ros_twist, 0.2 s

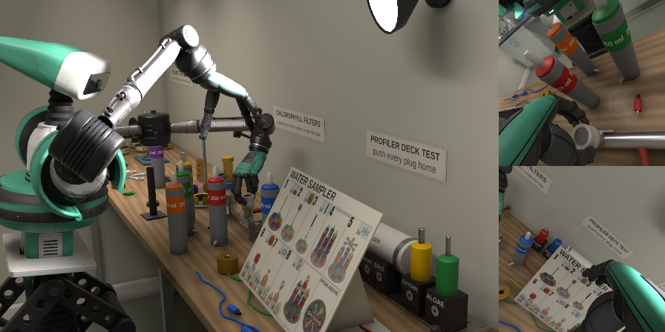R 354 -297 387, 0 0 -100, 100 0 0, 96, tips 15 -12 123, 21 106 124, 4 106 125, -13 107 122, -28 104 102. L 555 83 111, 9 2 -100, 90 44 9, 30, tips 16 -25 124, 25 -70 125, 7 -71 125, -10 -43 56, -22 -42 51. Base. Camera -140 -1523 623, 39 89 -23, 91 -41 -4

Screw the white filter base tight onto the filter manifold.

right_twist: {linear: {x: 0.000, y: 0.000, z: 0.000}, angular: {x: 0.00, y: 0.00, z: 0.00}}
right_gripper: {position: 0.096}
right_thumb: {thumb_x: 0.000, thumb_y: 0.000, thumb_z: 0.000}
right_index: {index_x: 0.000, index_y: 0.000, index_z: 0.000}
right_middle: {middle_x: 0.000, middle_y: 0.000, middle_z: 0.000}
right_ring: {ring_x: 0.000, ring_y: 0.000, ring_z: 0.000}
right_little: {little_x: 0.000, little_y: 0.000, little_z: 0.000}
left_twist: {linear: {x: -0.003, y: 0.000, z: 0.000}, angular: {x: 0.00, y: -0.01, z: -0.39}}
left_gripper: {position: 0.016}
left_thumb: {thumb_x: 0.000, thumb_y: 0.000, thumb_z: 0.000}
left_index: {index_x: 0.000, index_y: 0.000, index_z: 0.000}
left_middle: {middle_x: 0.000, middle_y: 0.000, middle_z: 0.000}
left_ring: {ring_x: 0.000, ring_y: 0.000, ring_z: 0.000}
left_little: {little_x: 0.000, little_y: 0.000, little_z: 0.000}
cmd_vel: {linear: {x: 0.000, y: 0.000}, angular: {z: 0.00}}
